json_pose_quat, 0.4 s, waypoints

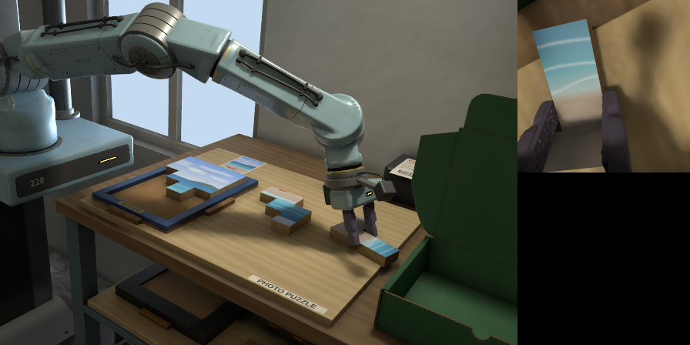R 802 145 41, 36 -9 -93, -23 -97 0, 39. Base. Camera 1070 -578 456, -51 77 -38, 82 57 8
{"arm": {"position": [0.802, 0.145, 0.041], "rotation": [0.023, 0.975, -0.116, 0.189], "gripper": 0.039}, "base": [0.000, 0.000, 0.000]}

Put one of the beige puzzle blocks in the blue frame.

{"arm": {"position": [0.801, 0.145, 0.071], "rotation": [0.025, 0.974, -0.120, 0.189], "gripper": 0.029}}
